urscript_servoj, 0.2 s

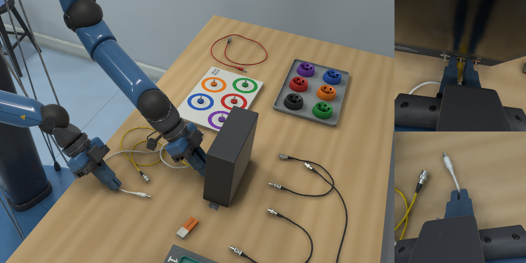R joints -37 -3 78 -28 -36 41, 486 12 20, 68 17 -71, 23 -97 0, 2. L joints -8 14 63 -26 -41 40, 640 199 41, 64 20 -75, 29 -96 0, 13. Torso joints 818. Base. Camera 1046 -364 846, -44 57 -70, 76 64 4
servoj([-0.6446, -0.0477, 1.3549, -0.4910, -0.6275, 0.7102]) # right
rq_move(249) # right
servoj([-0.1428, 0.2390, 1.0956, -0.4527, -0.7074, 0.6903]) # left
rq_move(219) # left
set_torso([0.818])
set_base([0.000, 0.000, 0.0000])

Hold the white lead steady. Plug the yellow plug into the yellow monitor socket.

servoj([-0.6445, -0.0471, 1.3541, -0.4915, -0.6272, 0.7105]) # right
rq_move(213) # right
servoj([-0.1434, 0.2358, 1.0996, -0.4507, -0.7101, 0.6879]) # left
rq_move(188) # left
set_base([0.000, 0.000, 0.0001])
